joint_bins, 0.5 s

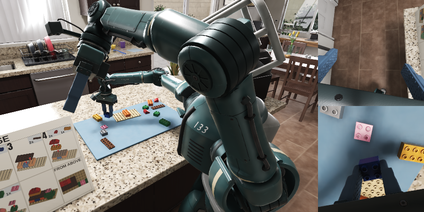R joints 83 76 -84 76 -91 89 -60, 447 -541 75, 1 1 -100, 87 -50 0, 30. L joints 156 5 -119 79 -61 104 -117, 433 96 451, 39 49 -78, 28 -87 -41, 110. Torso joints 438. Base. Camera 300 500 646, -13 -88 -46, -99 14 1

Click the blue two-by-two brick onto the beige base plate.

122 171 132 140 133 126 168 0 128 128 128 128 128 128 128 255 128 128 128 128
